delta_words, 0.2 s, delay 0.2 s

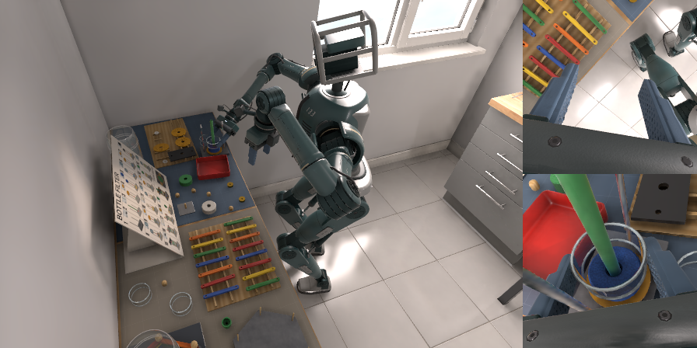R -203 914 1174, -59 52 -62, -72 1 69, 63. L 4 637 754, -13 99 11, 64 0 77, 59. Base. Camera 979, 1 69 72, 100 -2 0

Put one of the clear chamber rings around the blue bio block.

R down 10 close 5 L right 0 close 1 B500500500
